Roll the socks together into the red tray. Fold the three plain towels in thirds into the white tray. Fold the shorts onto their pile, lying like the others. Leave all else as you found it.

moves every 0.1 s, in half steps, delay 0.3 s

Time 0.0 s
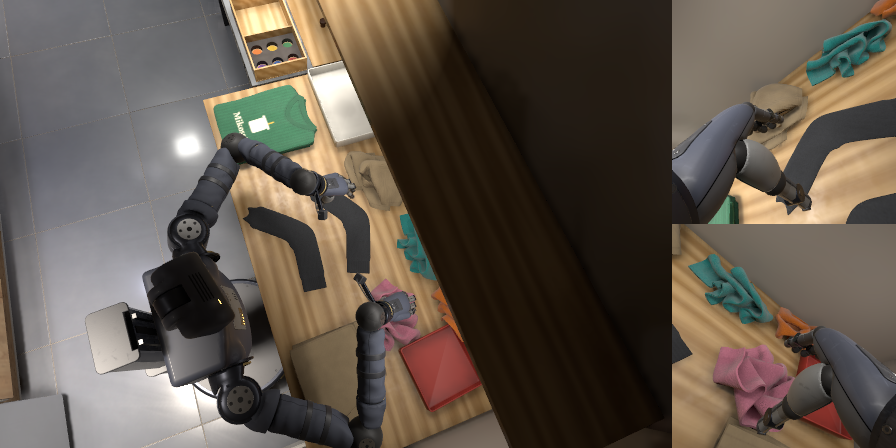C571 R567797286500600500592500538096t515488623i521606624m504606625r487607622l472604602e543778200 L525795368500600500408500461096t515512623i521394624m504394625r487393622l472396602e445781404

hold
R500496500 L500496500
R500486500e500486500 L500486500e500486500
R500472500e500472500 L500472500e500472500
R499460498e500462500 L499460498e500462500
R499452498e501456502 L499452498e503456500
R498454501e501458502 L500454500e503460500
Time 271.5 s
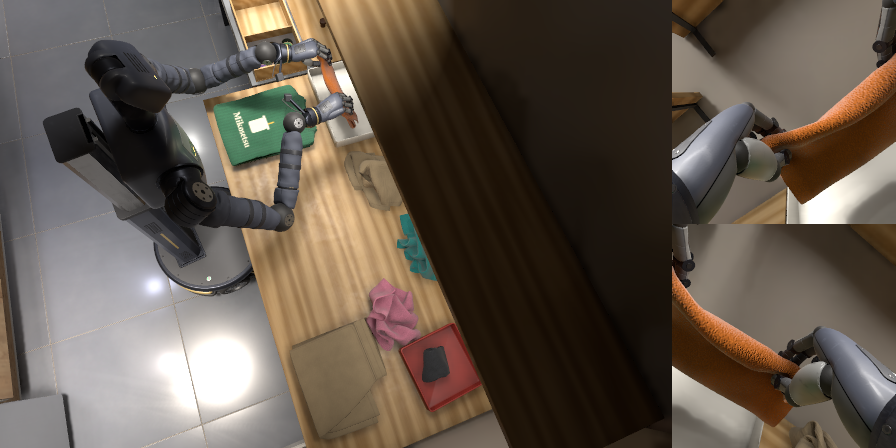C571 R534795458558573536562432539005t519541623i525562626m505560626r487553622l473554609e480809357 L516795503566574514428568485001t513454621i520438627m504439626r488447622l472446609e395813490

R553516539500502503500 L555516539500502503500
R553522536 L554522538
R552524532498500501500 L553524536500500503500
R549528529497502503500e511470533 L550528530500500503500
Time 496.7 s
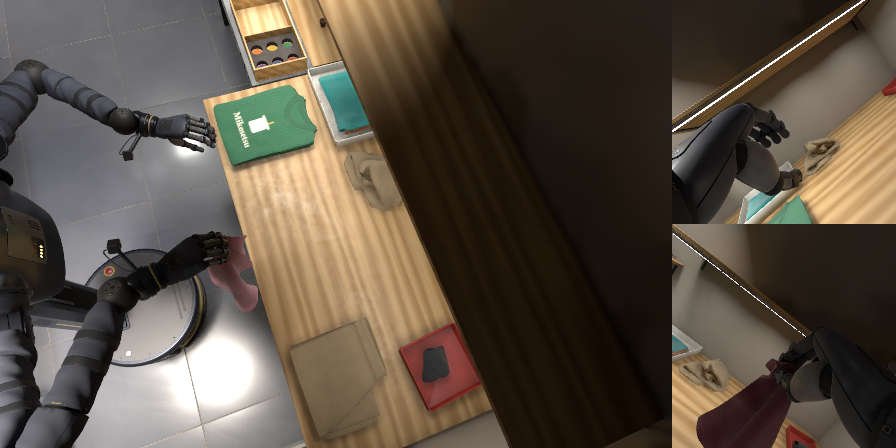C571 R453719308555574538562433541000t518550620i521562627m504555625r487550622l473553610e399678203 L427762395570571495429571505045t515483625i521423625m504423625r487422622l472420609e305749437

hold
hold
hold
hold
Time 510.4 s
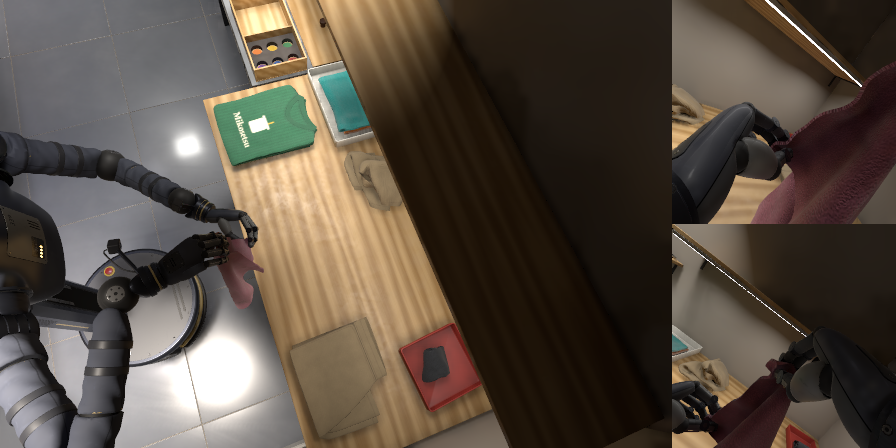C571 R453719308555574537562433541000t518550620i521562627m504555625r487550622l473553610e408704199 L462763320550524417414525456000t516453621i522442625m504443624r487447622l472445609e350783386

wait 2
R500502500 L495496507504500499500
R500504497 L492490515510498496500
R502506496501498502500 L487482525519496494500
R500510494e489496491 L482476531523496493500
R500514494501498502500e489494491 L479470537527494492500
R500514494503496500500e488502489 L479466540530494489500
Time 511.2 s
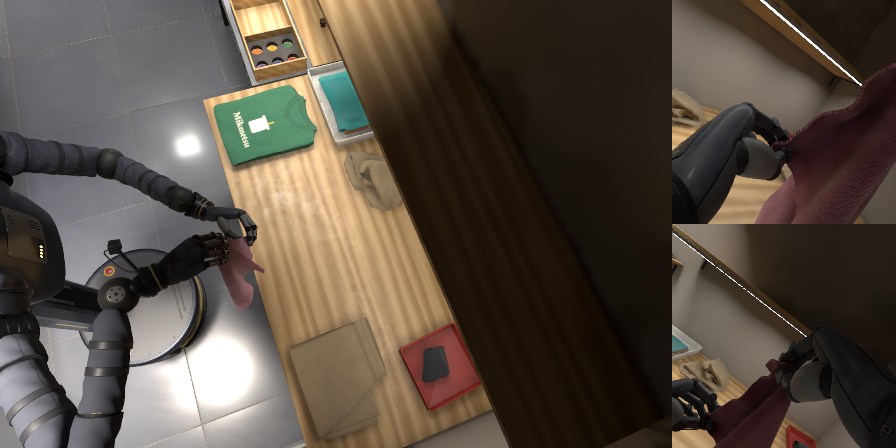C571 R453719308555574538562433541000t518550620i521562627m504555625r487550622l473553610e407704198 L461762322551527418414528456000t516453621i522442625m504443624r487447622l472445609e350783388

R500516497504496502500e491506489 L479462540532494488500
R500518497e495508491 L480462538533494489500
R500520497501498502500e495504494 L481460536532494491500
R500522497501496502500e493502495 L482460534532494491500
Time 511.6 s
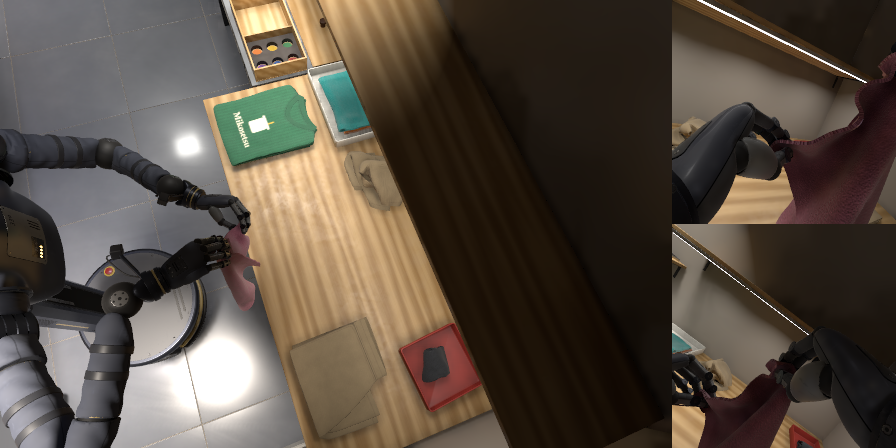C571 R454722307554574540561433542000t518550620i521562627m504555625r487550622l473553610e405704196 L457756330556539427418541459000t516453621i522442625m504443624r487447622l472445609e349780396

R499522498501496502500e495504494 L484458533532494491500t505470481
R499522498503498503500e496506493 L482456531532494491500
R499524498503496503500e495504494 L482456529532494491500
R498524501504494502500e495506494 L484454527532492494500
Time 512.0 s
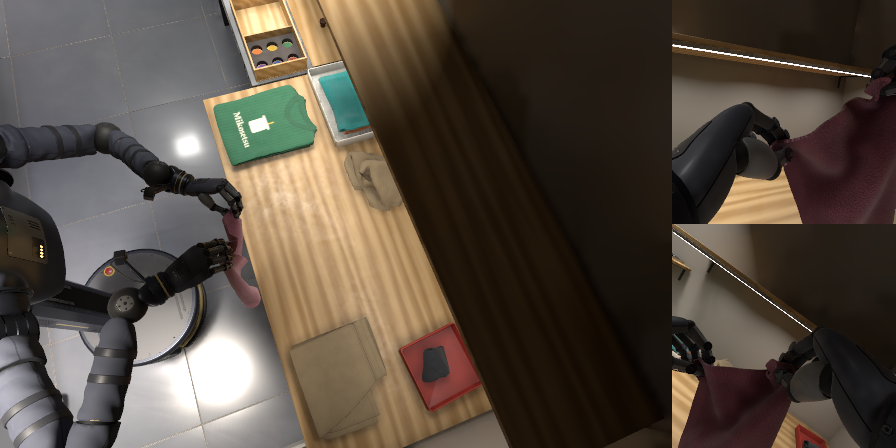C571 R454726306552574542561433542000t518550620i521562627m504555625r487550622l473553610e404705195 L453748338562551441423556468000t516453621i522442625m504443624r487447622l472445609e349773405

R495526507504492502500e499502498 L483450526530486498500e521450527
R492528515503488503500e504498505 L483448523528482499500
R487528527503486503500e513492512 L486446523530482501500
R482532537505486503500e523488523 L487444522528482502500
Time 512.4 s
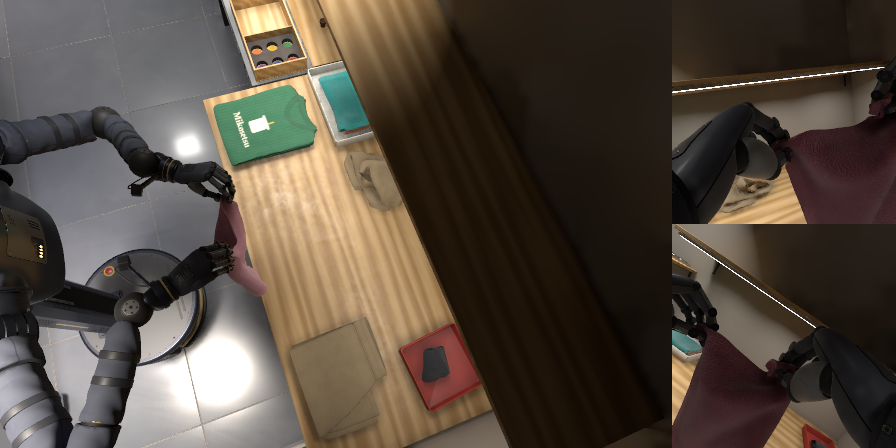C571 R453731306549574546561433542000t518550620i521562627m504555625r487550622l473553610e403706194 L450739345568560458428566479000t516453621i522442625m504443624r487447622l472445609e350764413

R480534547505488503500e533482532 L487442519528482502500
R478534551504488505500e538478541 L487442519528480502500
R478534551503488503500e539478548 L489442518525482502500
R480530547504488502500e536480551 L491446514523484502500
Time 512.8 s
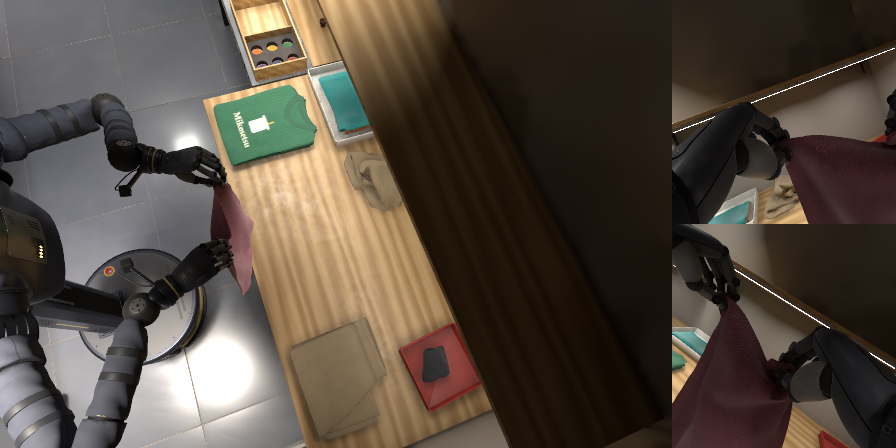C571 R450738312543574552558433546000t518550620i521562627m504555625r487550622l473553610e405705196 L447728351572567481431570484000t516453621i522442625m504443624r487447622l472445609e357753416

R483524536503492503500e528484542 L494458511520488501500
R487520525501494502500i498471487e521492530 L494468508513490499500i498522490m500510496
R492516509 L497480505
R497510500498500501500 L498486504502498499500t504469481i498522490r500501500
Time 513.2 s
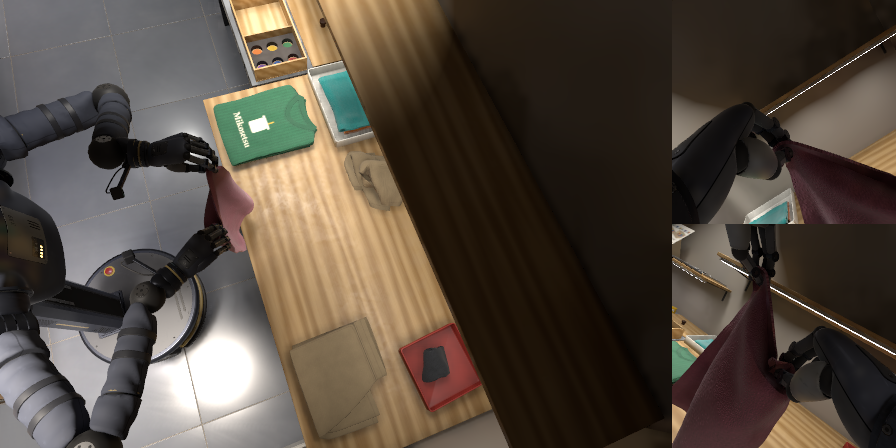C571 R446744322537573557556433549000t519550620i521562627m504555625r487550622l473553610e414700207 L444718355572569501431571488000t516453621i522442625m504443624r487447622l472445609e365741415

Lm501510495l501501500
Li498523489
Lt505468480m501510495
R500500500500500500500
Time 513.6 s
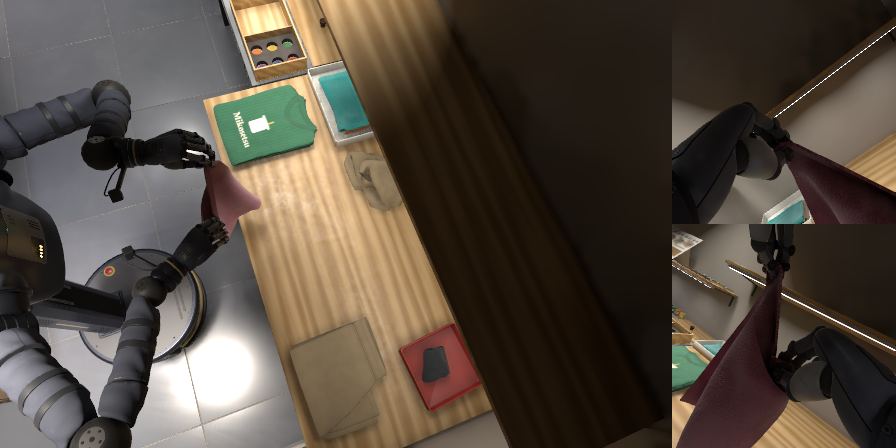C571 R444746327535572560554432550000t520550620i523563627m505555625r487550622l473553610e416699211 L443713356571570511431572490000t516453621i521443625m503444625r487447622l472445609e367737415

hold
hold
hold
hold
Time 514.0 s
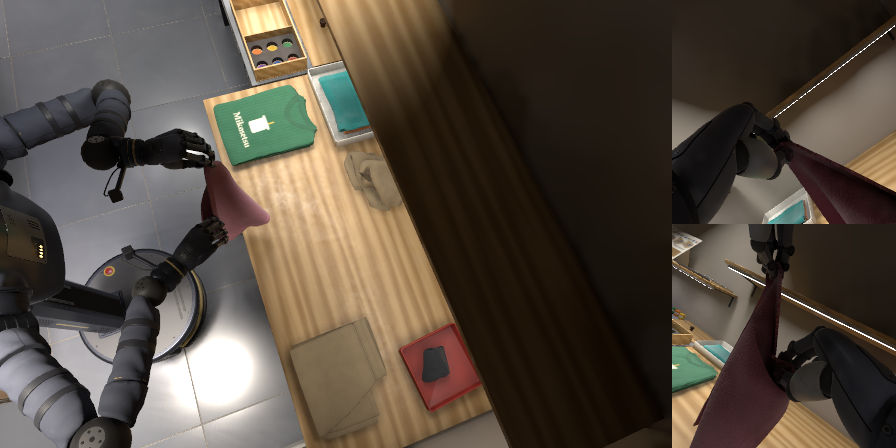C571 R443745327534571561554432549000t520550620i523563627m505555625r487550622l473553610e416699211 L443713356571570511431571491000t516453621i521443625m503444625r487448622l473446609e367737415

R502508496t500524486i496473489m500490495r500501500
R502514493496502501500t497509496i497482494m500496498r500504500l499504500e500492500
R503514492494502502500t495491503i497492498m499501500r500507500l500505500e498488501
Rt494486504i497495498m500503500r500507500l500505500e498494501
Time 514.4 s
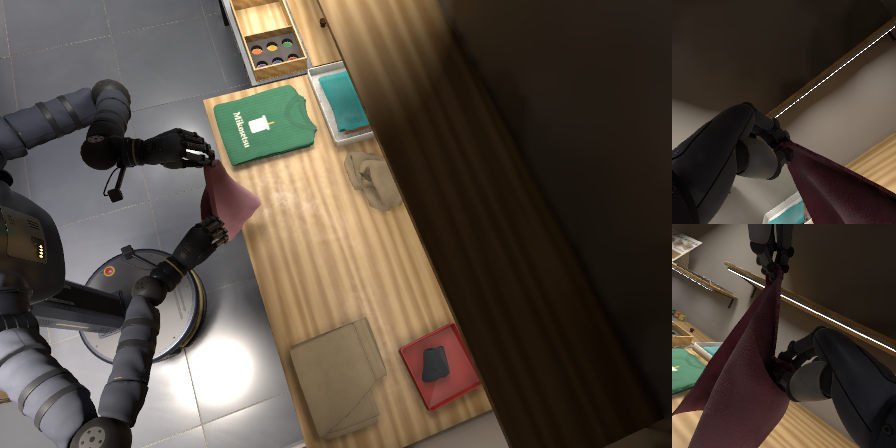C571 R443745327535571561554431549000t520550620i523563627m505555625r487550622l473553610e416699211 L443713356571570511431572491000t516453621i521443625m503444625r487448622l473446609e367737415

Rt493485503i498493497m500504500l500505500
Rt491488502i499491497r500501500l500502500
Rt492486501i499497498m500506500r500504500l500506500
R500502497t495489501m500506500r500504500e500492503
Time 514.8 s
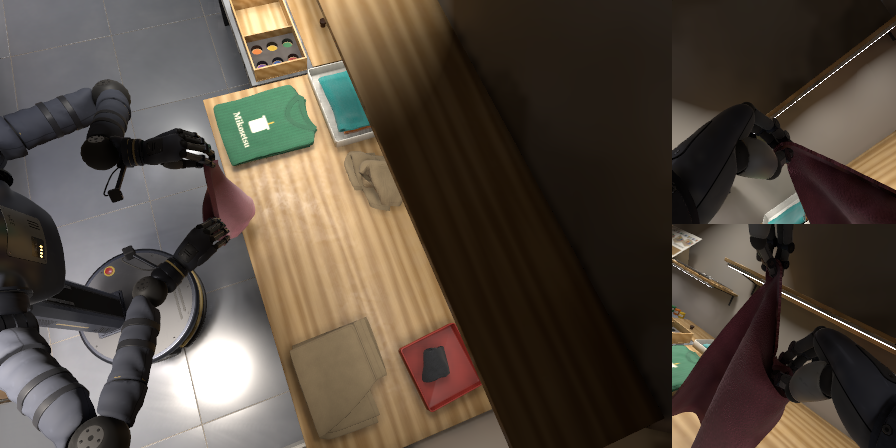C571 R444746327534572560555433550000t521544622i522563627m504556625r487556622l473557610e416698211 L443713356571570511431572491000t516453621i521443625m503444625r487448622l473446609e367737415

R500502497t497493500m500503500e500490503
Rt502501500i500502500m500501500r500503500l500502500e500494503
Rt503502500i501506501m500502500r500504500l500504500
Rt503504500i501505501m500501500r500503500l500502500e500492506
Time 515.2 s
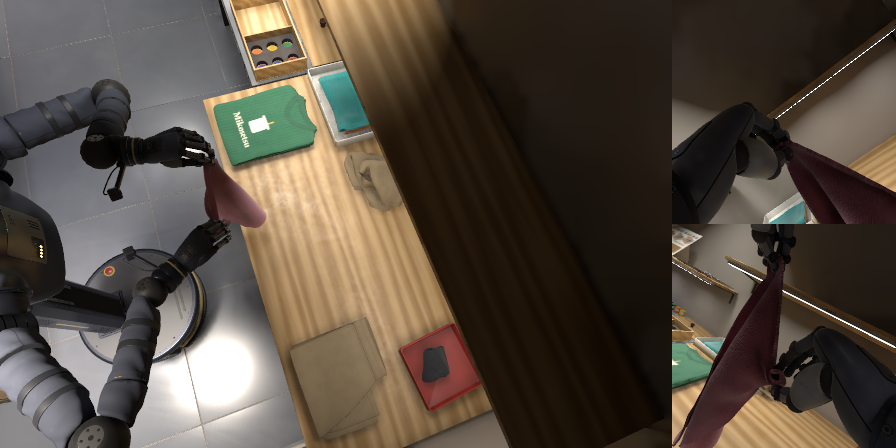C571 R444747326534573559555433550018t512527625i520559625m504562625r487561622l473563610e416698211 L444712357571569511431572490000t516453621i521443625m503444625r487448622l473446609e367737415

R502500499t502498500i500507501m500505500r500506500l500506500
Ri500505500e500488506
Rm500504500
hold
